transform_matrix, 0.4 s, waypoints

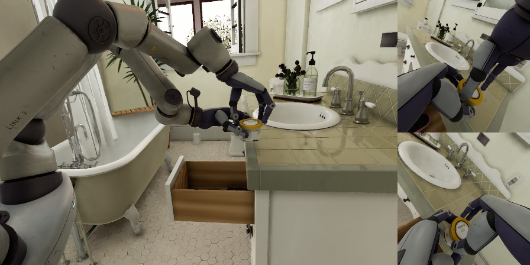R 672 23 322, 2 -3 -100, 100 -8 2, 63, tips 18 12 137, 26 90 138, 5 93 138, -15 84 134. L 667 23 291, 61 -67 -43, -75 -66 -3, 55, tips 17 -16 137, 26 -88 138, 5 -87 138, -11 -28 71. Camera 345 -586 527, 25 91 -33, 95 -29 -7
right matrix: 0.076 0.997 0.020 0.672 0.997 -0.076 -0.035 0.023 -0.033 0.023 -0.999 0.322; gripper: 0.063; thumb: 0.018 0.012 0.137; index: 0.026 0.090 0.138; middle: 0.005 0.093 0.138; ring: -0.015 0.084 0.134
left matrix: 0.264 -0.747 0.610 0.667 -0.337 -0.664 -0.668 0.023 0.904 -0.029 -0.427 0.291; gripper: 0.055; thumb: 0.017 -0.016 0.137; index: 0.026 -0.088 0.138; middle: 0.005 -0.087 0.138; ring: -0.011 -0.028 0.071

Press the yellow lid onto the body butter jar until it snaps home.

right matrix: 0.078 0.997 0.023 0.672 0.996 -0.077 -0.037 0.024 -0.035 0.026 -0.999 0.332; gripper: 0.049; thumb: 0.020 0.034 0.135; index: 0.025 0.077 0.137; middle: 0.005 0.086 0.137; ring: -0.015 0.083 0.134
left matrix: 0.261 -0.748 0.611 0.669 -0.339 -0.663 -0.667 0.022 0.904 -0.033 -0.426 0.290; gripper: 0.040; thumb: 0.021 -0.056 0.126; index: 0.024 -0.068 0.134; middle: 0.005 -0.067 0.132; ring: -0.011 -0.028 0.070
